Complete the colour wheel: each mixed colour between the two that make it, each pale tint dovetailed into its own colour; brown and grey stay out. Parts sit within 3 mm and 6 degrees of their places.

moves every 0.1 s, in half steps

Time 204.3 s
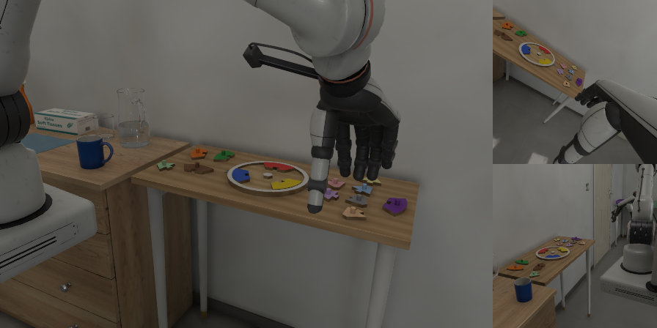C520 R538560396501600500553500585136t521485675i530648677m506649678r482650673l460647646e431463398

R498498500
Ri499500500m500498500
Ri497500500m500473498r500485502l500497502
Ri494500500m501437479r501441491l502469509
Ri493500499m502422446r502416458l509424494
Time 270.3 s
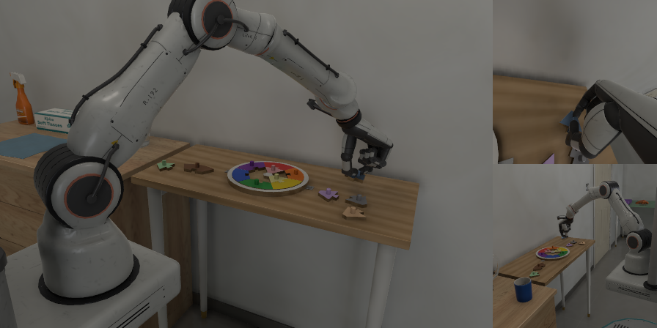C520 R583602512501600501590499543000t524551654i526579657m510562591r486559581l469559573e478498435

R391488523498520500500
R383494525498520500500
R381498525498520502500i501493496m500501499r499502499
R381500523498522502500
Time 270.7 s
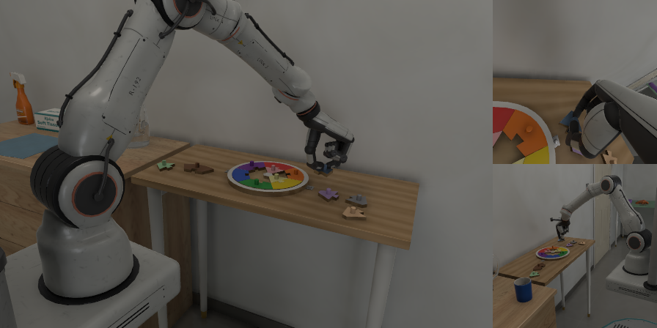C520 R558601518502600501596498529000t524551654i526579657m510563589r486560580l469559572e465490435

R383500523498522502500
R381500523498522502500
R383500523498520502500
R383500523498520502500
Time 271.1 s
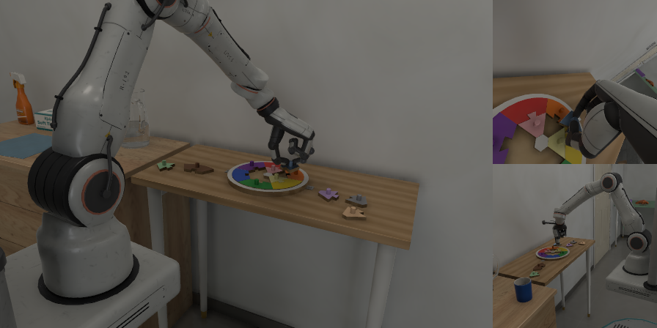C520 R533601524502600501599498513000t524551654i526579656m509564589r485561579l469559572e454487436

R389502523498520502500
R399508520498518502500
R425516515498514502500
R450518508498508502500
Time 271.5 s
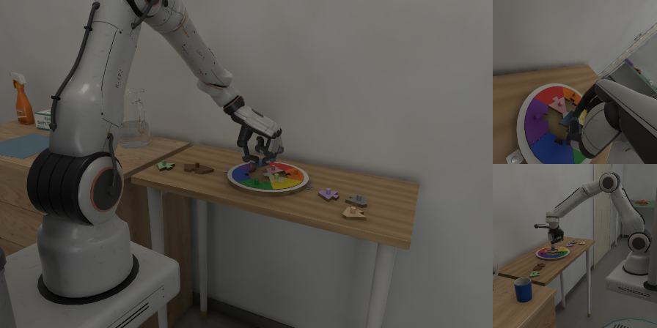C520 R513602529502600500600498499000t524551654i526579656m509564588r485561579l469559572e447487440

R474518503500504504500
R490514500
R498512498
R500508496
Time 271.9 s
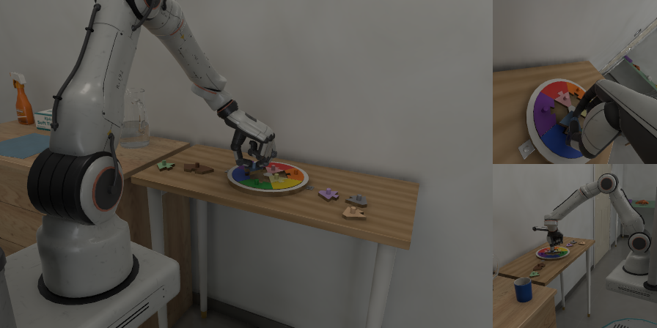C520 R509606530501600500600499498000t524551654i526579656m509564588r485561579l469559572e446488442

R500504496
hold
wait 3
R502500498
hold
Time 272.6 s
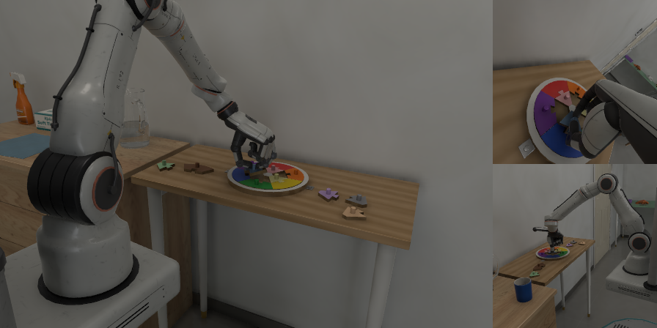C520 R509607529501600500600499498000t524551654i526579656m509564588r485561579l469559572e446488442

hold
hold
R500500498500508498500
R500502498500514496500
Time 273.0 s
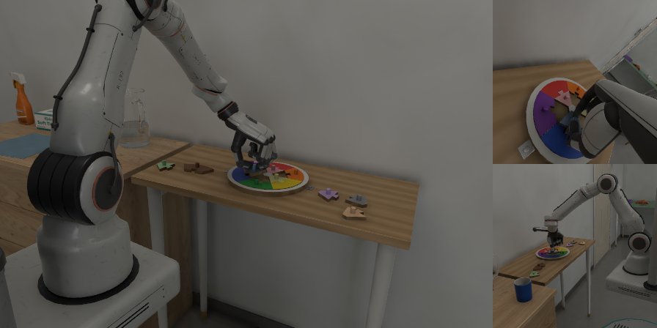C520 R510607529501600500600499495000t524551654i526579656m509564588r485561579l469559572e446488443

R500504498
R502502496
R504502494
R504502496
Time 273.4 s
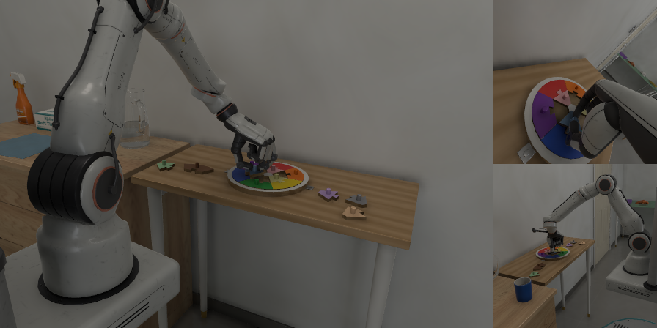C520 R510608529502600500600498492000t524551654i526579656m509564588r485561579l469559572e447489444

R502502498
R500500498
hold
R498498500
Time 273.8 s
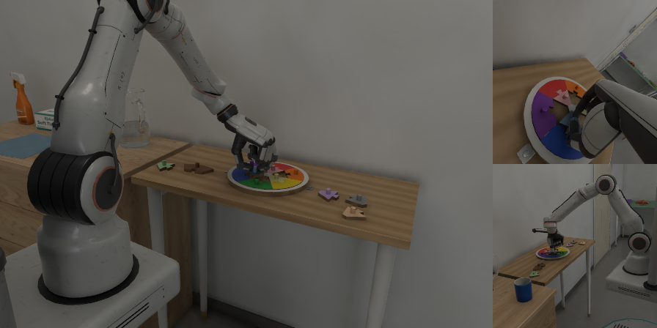C520 R510608529502600500600498492000t524551654i526579656m509564588r485561579l469559572e447489444

R498500500
R498502498500502500500
R500504496
R500504498
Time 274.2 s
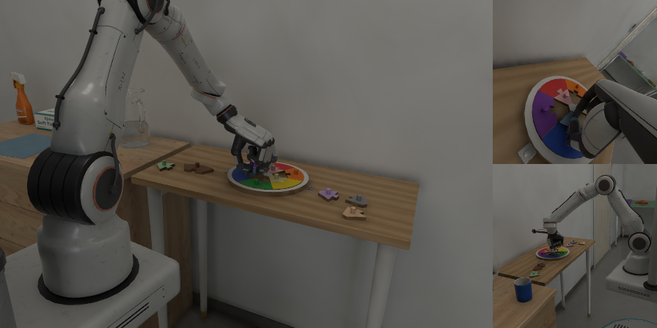C520 R510609529502600500600498491000t524551654i526579656m509564588r485561579l469559572e447490445

R502506498
R502506498
R500504498
hold
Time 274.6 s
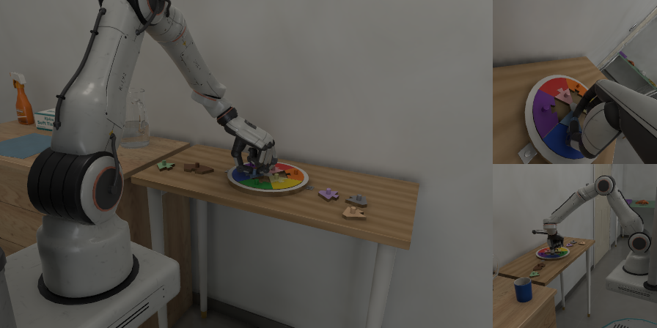C520 R510611529502600500600498491000t524551654i526579656m509564588r485561579l469559572e447490445

hold
hold
Rt501503499i501497498
R500496498t501500500i500499500
Rt500499500i500501500
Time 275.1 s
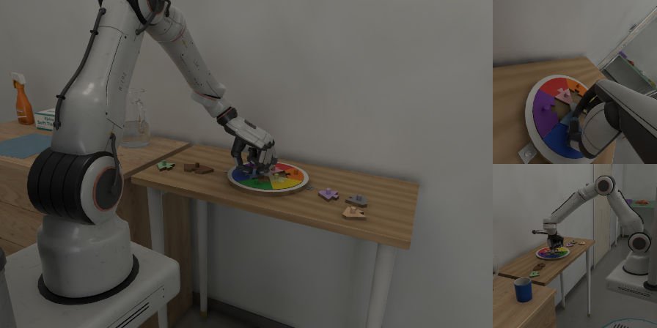C520 R510610529502600500600498491001t525550654i526580657m509564588r485561579l469559572e447490445

Rt500498500i500501500
Rt500498500i500502500
Rt500497500i500503500
Rt500494500i499508499m500498506r500498505l501497503
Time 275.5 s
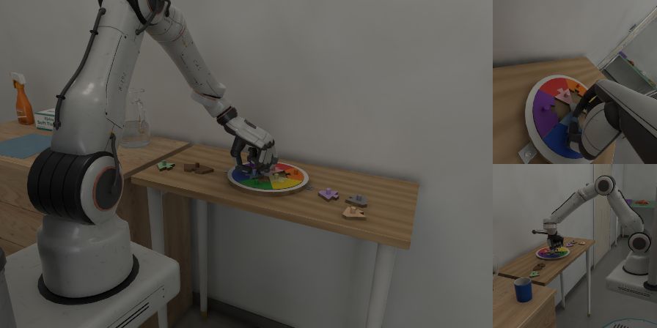C520 R510610529502600500600498491005t524547654i526583657m509564589r485561579l469559572e447490445

Rt500496500m500497510l501496505
R500490498t500498501i499505500m499498512r500497510l501497508
R500482498m499500509r500499506l501499506
R502472498t500501500m499501507r500500505l501499504
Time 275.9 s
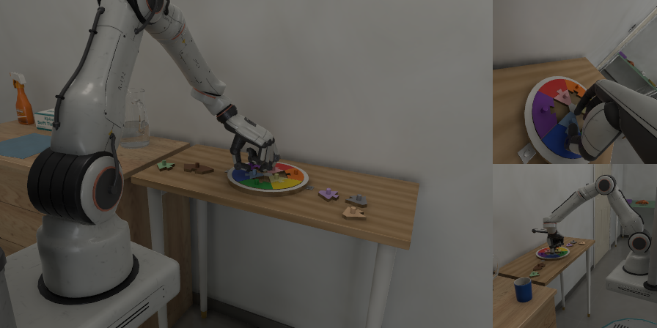C520 R510608529502600500600498491011t524544655i525589657m509561602r486558589l469555581e447489444

R498468498500498500500m500500503r500500503l501500502
R488466503500494500500m500500503r500500503l501500503
R470470507500488500500r500500503
R441478515500476500500r500499502l500500502
